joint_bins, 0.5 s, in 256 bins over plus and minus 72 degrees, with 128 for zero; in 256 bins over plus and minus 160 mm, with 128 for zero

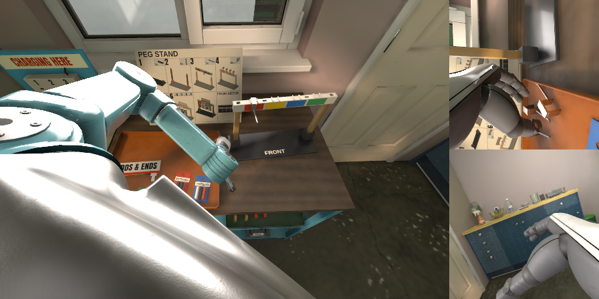R joints -53 13 28 109 40 23 62, 232 -493 100, 93 16 -34, 25 -93 25, 96, tips 15 -12 123, 21 106 124, 4 106 125. L joints 67 46 -112 125 14 -110 86, 356 303 67, -8 61 -79, -99 -14 -1, 46, tips 15 -17 124, 21 -77 125, 4 -77 125. Torso joints 359. Base. Head 38 55. Camera 108 44 604, 45 35 -82, 62 -79 0

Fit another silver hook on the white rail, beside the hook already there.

128 128 128 128 128 128 128 255 128 128 128 128 128 128 128 128 128 126 127 127 125 126 130 129 121 128 128 128 128 128 128 128 128 128 128 128 128 128 128 128
